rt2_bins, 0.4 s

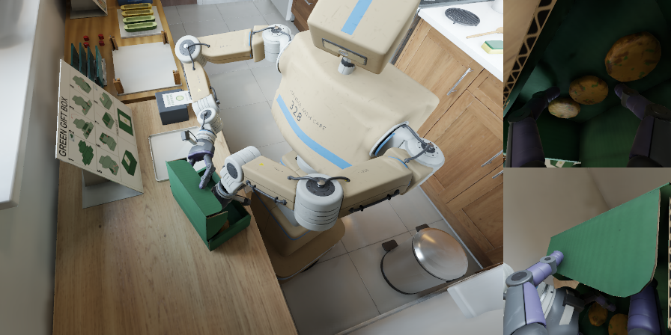R 491 -30 929, 67 74 -9, 55 -57 -61, 55, tips 0 -41 146, 0 30 146. L 445 -15 769, 23 -23 -95, 68 73 -1, 76, tips 0 47 146, 0 -46 146. Base. Camera 616 365 1608, -37 -44 -82, -83 56 7

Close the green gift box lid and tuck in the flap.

0 128 128 127 128 128 128 146 128 128 128 128 128 128 128 128 128 128 128 128 91 128 128 128 128 128 128 128 128 128
